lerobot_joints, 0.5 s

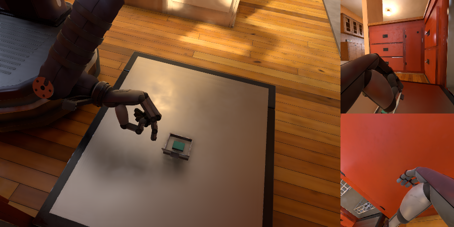R joints 93 88 28 119 57 33 -120, 316 -59 397, 15 97 -18, 99 -14 8, 114, tips 15 -24 137, 21 109 141, 4 109 141, -13 110 136, -28 111 118. L joints 93 81 36 107 -6 -106 -1, 266 655 296, 39 70 -60, 45 -71 -55, 0, tips 22 -47 89, 16 -43 140, 6 -35 80, -8 -32 70, -22 -32 63. Torso joints 194. Camera 534 747 775, -59 -12 -80, -28 96 7
{"right_j1.pos": 93.2, "right_j2.pos": 87.6, "right_j3.pos": 27.7, "right_j4.pos": 119.2, "right_j5.pos": 57.0, "right_j6.pos": 33.4, "right_j7.pos": -119.9, "right_grip.pos": 100, "right_thumb_x.pos": 15.1, "right_thumb_y.pos": -24.4, "right_thumb_z.pos": 137.4, "right_index_x.pos": 21.1, "right_index_y.pos": 109.2, "right_index_z.pos": 140.6, "right_middle_x.pos": 3.9, "right_middle_y.pos": 109.5, "right_middle_z.pos": 140.5, "right_ring_x.pos": -12.6, "right_ring_y.pos": 110.0, "right_ring_z.pos": 135.9, "right_little_x.pos": -28.1, "right_little_y.pos": 111.1, "right_little_z.pos": 118.2, "left_j1.pos": 92.9, "left_j2.pos": 81.1, "left_j3.pos": 35.7, "left_j4.pos": 106.8, "left_j5.pos": -5.9, "left_j6.pos": -106.0, "left_j7.pos": -0.6, "left_grip.pos": 0, "left_thumb_x.pos": 22.1, "left_thumb_y.pos": -46.6, "left_thumb_z.pos": 89.1, "left_index_x.pos": 15.7, "left_index_y.pos": -42.8, "left_index_z.pos": 140.3, "left_middle_x.pos": 6.4, "left_middle_y.pos": -35.1, "left_middle_z.pos": 80.3, "left_ring_x.pos": -8.5, "left_ring_y.pos": -31.9, "left_ring_z.pos": 70.0, "left_little_x.pos": -22.3, "left_little_y.pos": -31.7, "left_little_z.pos": 62.6, "t1.pos": 194.3}

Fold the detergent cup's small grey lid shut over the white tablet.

{"right_j1.pos": 93.2, "right_j2.pos": 87.6, "right_j3.pos": 27.7, "right_j4.pos": 119.2, "right_j5.pos": 57.0, "right_j6.pos": 33.5, "right_j7.pos": -119.9, "right_grip.pos": 100, "right_thumb_x.pos": 15.1, "right_thumb_y.pos": -24.4, "right_thumb_z.pos": 137.4, "right_index_x.pos": 21.1, "right_index_y.pos": 109.2, "right_index_z.pos": 140.6, "right_middle_x.pos": 3.9, "right_middle_y.pos": 109.5, "right_middle_z.pos": 140.5, "right_ring_x.pos": -12.6, "right_ring_y.pos": 110.0, "right_ring_z.pos": 135.9, "right_little_x.pos": -28.1, "right_little_y.pos": 111.1, "right_little_z.pos": 118.2, "left_j1.pos": 81.9, "left_j2.pos": 91.2, "left_j3.pos": 40.2, "left_j4.pos": 83.7, "left_j5.pos": 3.4, "left_j6.pos": -107.1, "left_j7.pos": -14.9, "left_grip.pos": 0, "left_thumb_x.pos": 22.1, "left_thumb_y.pos": -46.5, "left_thumb_z.pos": 88.7, "left_index_x.pos": 15.7, "left_index_y.pos": -43.4, "left_index_z.pos": 140.4, "left_middle_x.pos": 6.5, "left_middle_y.pos": -34.8, "left_middle_z.pos": 80.8, "left_ring_x.pos": -8.5, "left_ring_y.pos": -32.0, "left_ring_z.pos": 70.3, "left_little_x.pos": -22.3, "left_little_y.pos": -31.7, "left_little_z.pos": 62.5, "t1.pos": 194.4}
